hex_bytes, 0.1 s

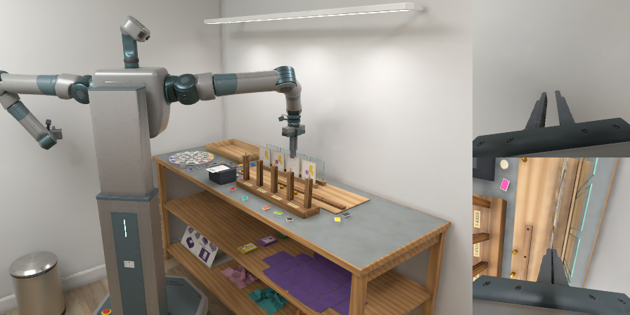R 296 629 2046, 0 100 0, 80 0 60, 2. L -1056 480 2169, -36 -4 93, 93 1 36, 22. Base. Camera 774, -1 30 96, 100 2 0

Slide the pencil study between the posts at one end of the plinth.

8008017B4800800800FF5800800800800800800D48800800800
